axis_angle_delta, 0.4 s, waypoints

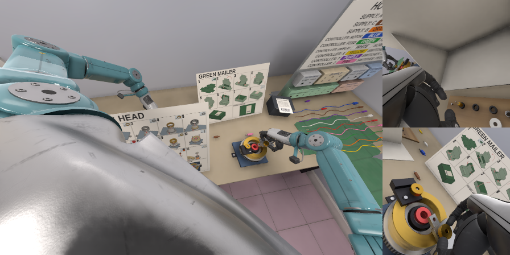R 519 -79 99, 0 -1 -100, 40 92 -1, 13, tips 17 28 106, 18 68 108, 7 44 71. L 282 460 106, 0 0 -100, 4 100 0, 11, tips 17 -28 107, 18 -66 107, 6 -44 74. Base. Head 39 58. Camera 86 43 673, 41 33 -85, 63 -78 0

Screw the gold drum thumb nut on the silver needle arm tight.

right position: 0.1 0.0 0.1; rotation: 0.05 0.04 1.00 4.2; gripper: 0.9; thumb: 0.1 0.4 -0.2; index: -0.1 -0.4 -0.1; middle: 0.0 0.0 0.1
left position: 0.0 0.0 0.0; rotation: 0.82 -0.14 0.56 0.5; gripper: 1.2; thumb: 0.0 0.0 0.0; index: 0.0 0.1 0.0; middle: 0.0 0.0 0.0
base: 0.0 0.0 0.0
